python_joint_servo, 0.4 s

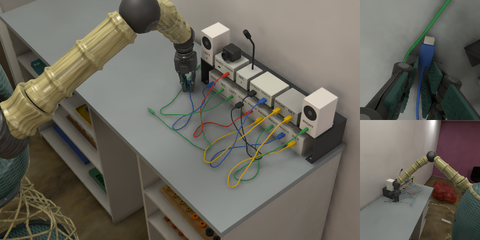R joints 124 15 25 92 -47 -44 -3, 823 -159 869, 5 -3 -100, 66 -75 5, 16. Torso joints 613. Base. Camera -214 -1402 2202, 45 57 -68, 76 -65 -4
arm.servo_j([2.171, 0.264, 0.436, 1.604, -0.821, -0.774, -0.048])
arm.gripper.move(0.016)
torso.move(0.613)
base.move(0.000, 0.000, 0.000)

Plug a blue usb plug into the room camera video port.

arm.servo_j([2.173, 0.265, 0.434, 1.607, -0.819, -0.775, -0.049])
arm.gripper.move(0.000)
